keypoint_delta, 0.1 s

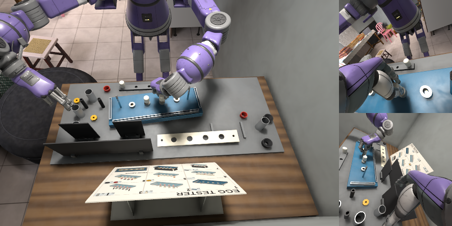R -397 563 374, 0 100 0, 88 0 -48, 96, tips 15 -12 123, 23 106 124, 6 106 125, -10 40 66. L -24 698 486, 0 100 0, 60 0 -80, 12, tips 22 -33 124, 23 -58 125, 6 -63 125, -10 -43 56. Base. Camera 797, 1 87 49, 100 -1 0

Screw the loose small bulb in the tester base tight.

R499500500501501500501501500t500500500i500500500m500500500r500500500 L497499499493500508508500488t499500500i500499500m500499500r500500500 B500500500
